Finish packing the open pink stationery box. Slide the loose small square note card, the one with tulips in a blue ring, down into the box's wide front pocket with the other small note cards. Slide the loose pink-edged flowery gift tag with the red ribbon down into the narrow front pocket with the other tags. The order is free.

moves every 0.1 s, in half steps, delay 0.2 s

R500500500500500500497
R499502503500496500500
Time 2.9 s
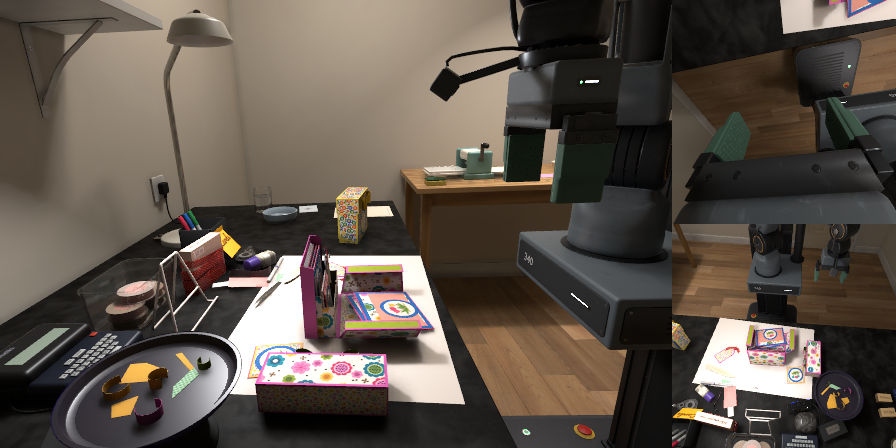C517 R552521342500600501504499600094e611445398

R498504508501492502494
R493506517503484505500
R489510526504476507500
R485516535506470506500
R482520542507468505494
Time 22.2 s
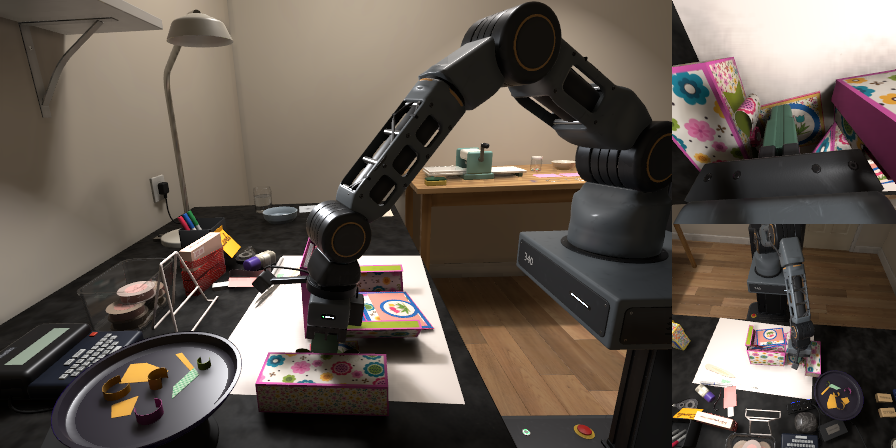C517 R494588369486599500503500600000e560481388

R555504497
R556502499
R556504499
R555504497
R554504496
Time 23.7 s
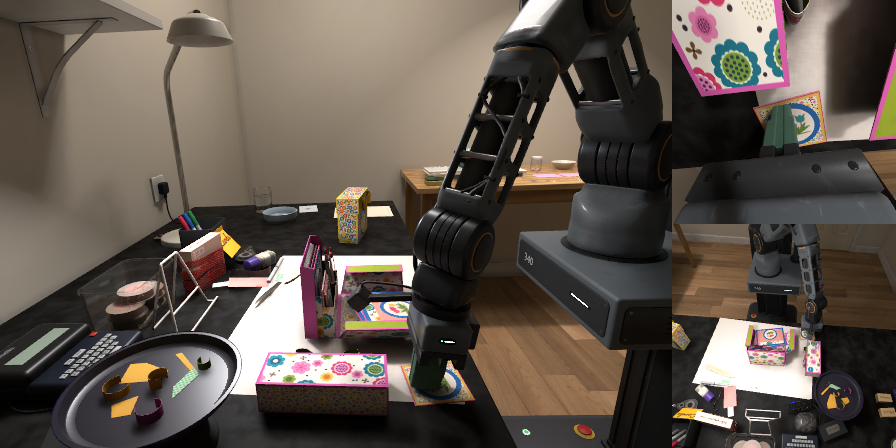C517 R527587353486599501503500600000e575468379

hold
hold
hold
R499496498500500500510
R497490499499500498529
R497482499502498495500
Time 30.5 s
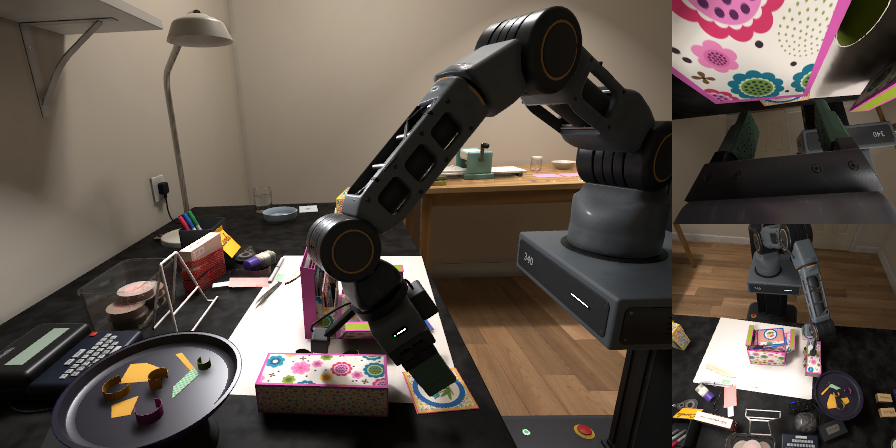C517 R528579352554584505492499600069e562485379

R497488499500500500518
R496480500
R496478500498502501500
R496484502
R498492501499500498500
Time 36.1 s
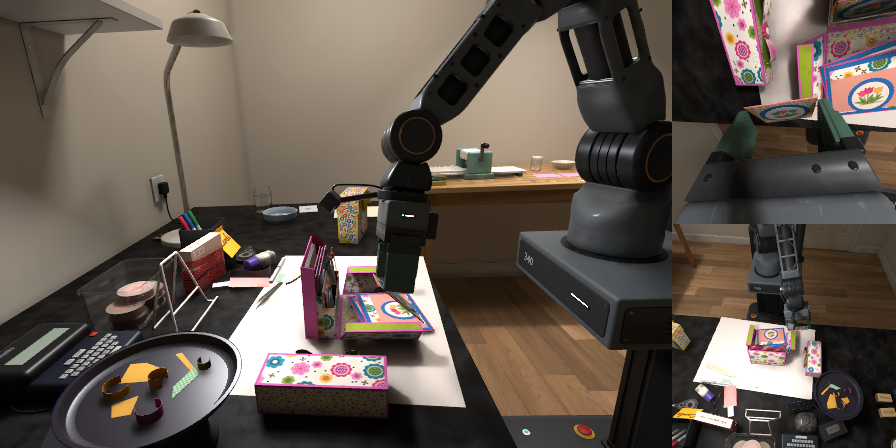C517 R518558370483596479499521598076e587453399

R475492543506508536500
R474496544507508535500
R473498542509508534500
R473500542510508535500
R475504538512506535500
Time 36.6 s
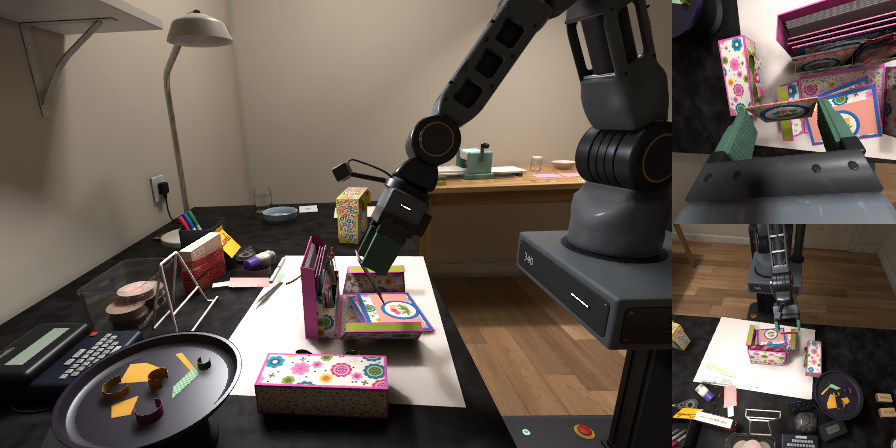C517 R511556382450585485500518598076e592450402

R475504534514506534500
R477506529515506533500
R481506524513504529500
R486504517511502521500
R491502509508502514500
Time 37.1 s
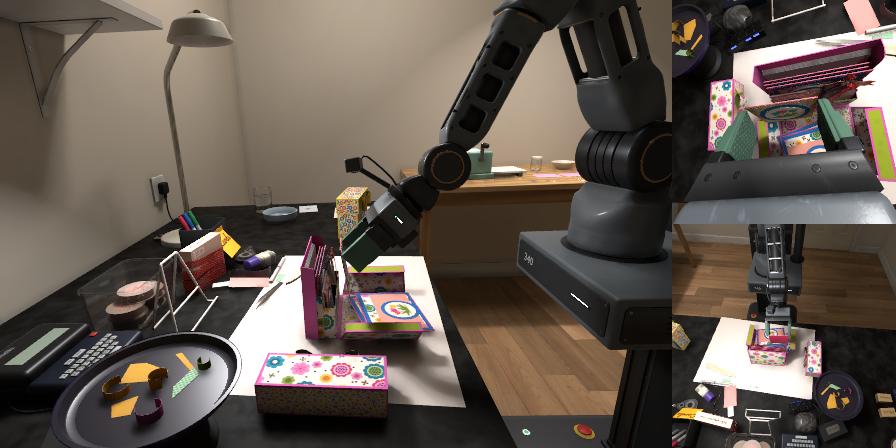C517 R504556392425566497502506600076e588453402

R496500502504500507500
hold
hold
R496506500
R490512499
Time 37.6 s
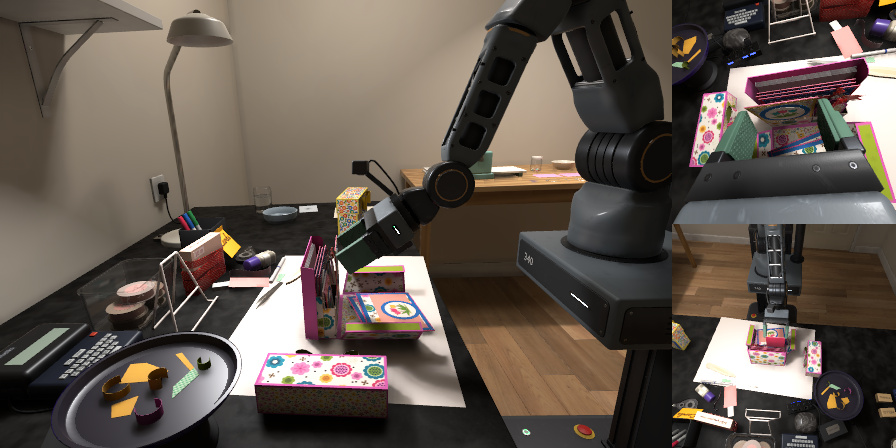C517 R502557394417556502502500600076e584455401

R490516499501502502500
R492516498
R495518498501500497500
R497520499
R498520501500500496500
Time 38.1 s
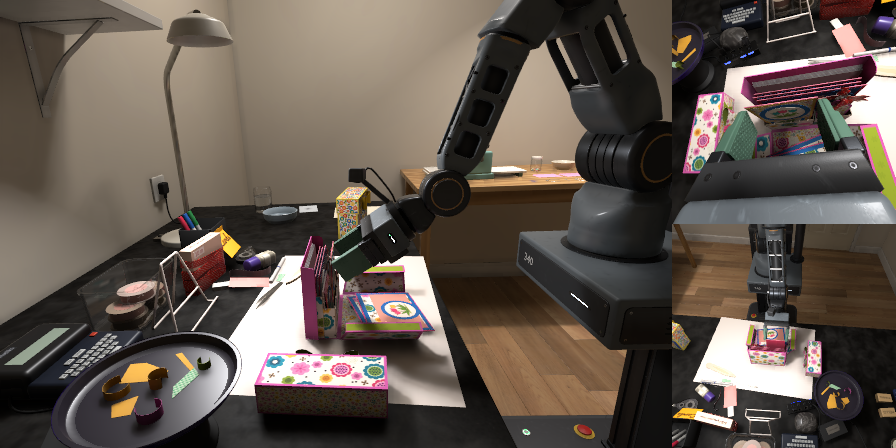C517 R500560394417556503503500600076e581457400

R498522501500500496500
R500526500500500496500
R500526500
R500528500500500496500
R500526500
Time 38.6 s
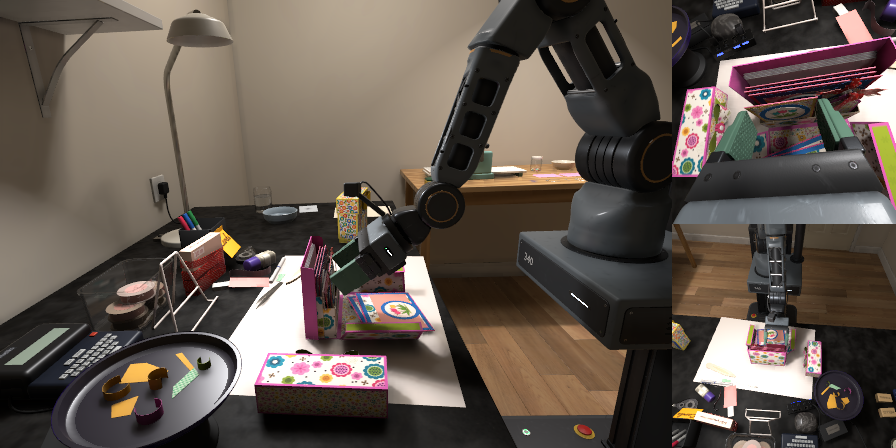C517 R499566394419559503503500600076e576460400

R500526500500500496500
R500524500
R500518500
R500510500
hold
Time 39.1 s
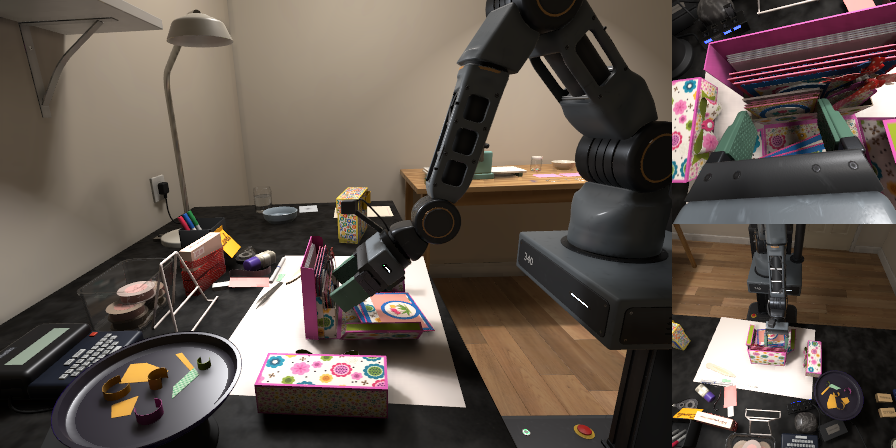C517 R499573394422562503503500600076e571464399

hold
R502502499500500500510
R500500500500500500506
R500500500
hold
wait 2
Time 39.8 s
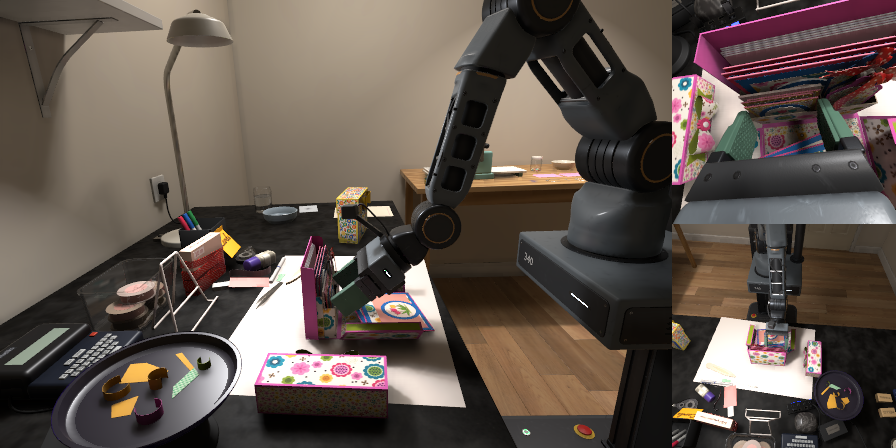C517 R499575393421562503503500600076e571465399

hold
R504494500
R512486501
R518468499
R524448498500500500509
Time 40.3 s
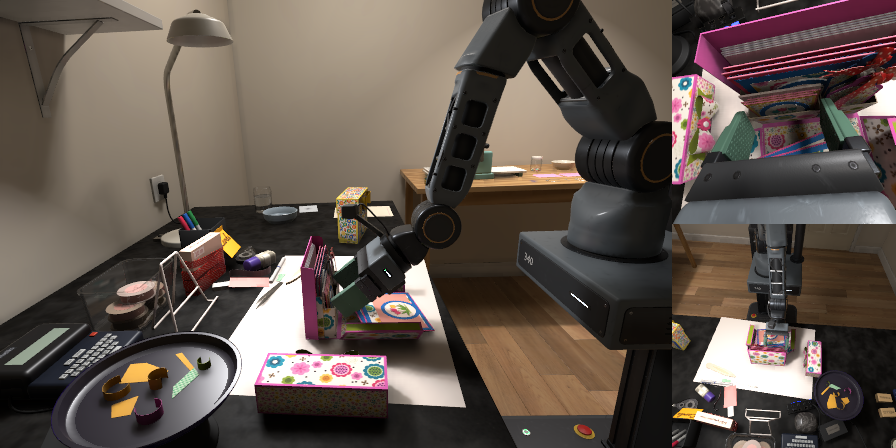C517 R500574393421562503503500600081e571465399

R536432499
R543424499500500500513
R547422499
R549426498
R539444497
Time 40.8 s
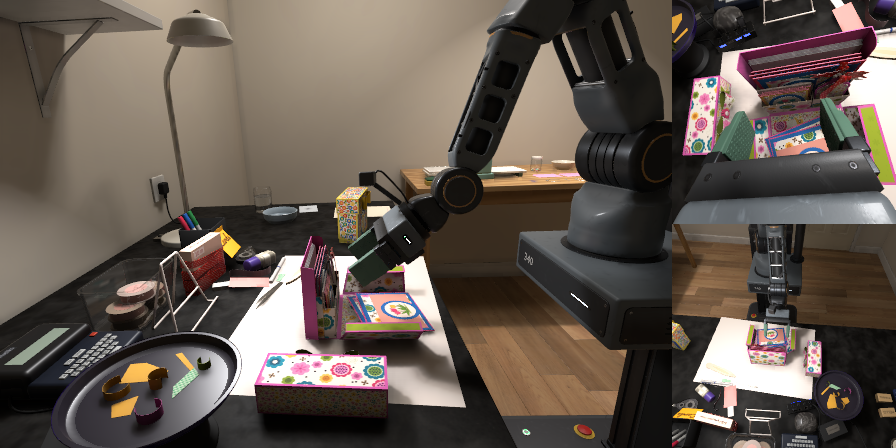C517 R508559393421562503503500600081e586453401

R524464498
R510484501
R503496501499500498500
hold
hold
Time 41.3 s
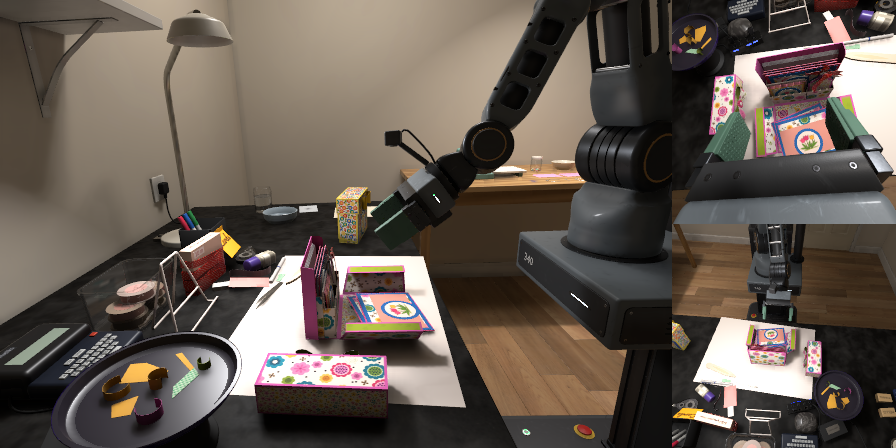C517 R517546393421562503503500600094e604446404

hold
hold
hold
hold
hold
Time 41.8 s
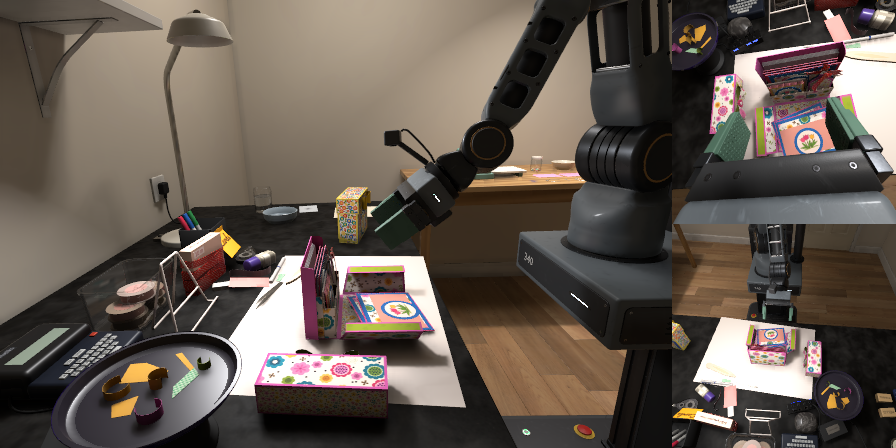C517 R517546393422562502503500600094e604446404

hold
hold
hold
hold
hold
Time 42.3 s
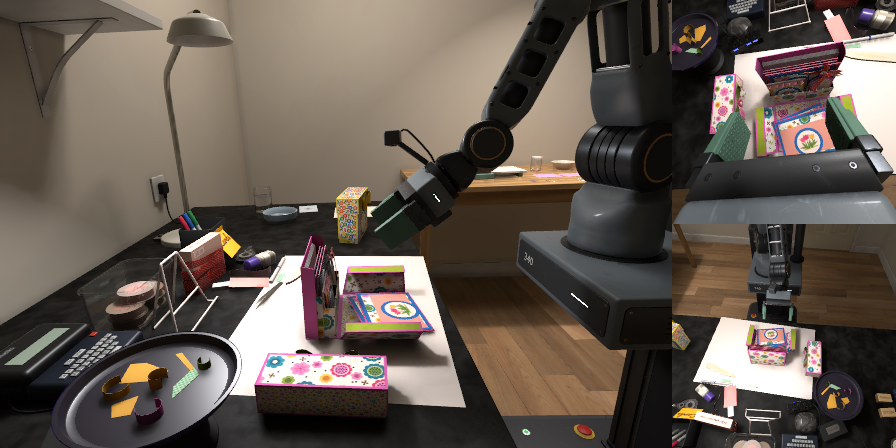C517 R517546393422562502503500600094e604446404

done
